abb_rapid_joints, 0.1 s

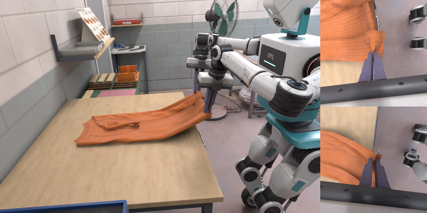R joints 94 41 -81 111 -86 88 -19, 447 -115 261, 13 17 -98, -99 2 -13, 8. L joints 90 37 -75 110 -90 92 -17, 446 96 260, 14 -17 -98, -99 -2 -13, 4. Torso joints 343. Base. Camera 676 943 694, -3 -90 -43, -100 6 -5
T_ROB_R: MoveAbsJ [94.5,41.4,-80.8,110.9,-86.3,88.0,-19.1], vmax, fine, tool0;
T_ROB_R: g_MoveTo 8.3;
T_ROB_L: MoveAbsJ [89.6,37.2,-75.2,110.0,-89.8,92.0,-16.8], vmax, fine, tool0;
T_ROB_L: g_MoveTo 3.9;
Set_torso [343.1];
Set_base [0.0,0.0,0.0];

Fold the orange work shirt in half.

T_ROB_R: MoveAbsJ [97.0,42.0,-80.4,114.0,-84.5,89.1,-16.3], vmax, fine, tool0;
T_ROB_R: g_MoveTo 7.9;
T_ROB_L: MoveAbsJ [91.3,37.9,-73.9,113.5,-88.2,93.5,-13.3], vmax, fine, tool0;
T_ROB_L: g_MoveTo 1.1;
Set_torso [345.7];
Set_base [-0.1,0.0,0.0];
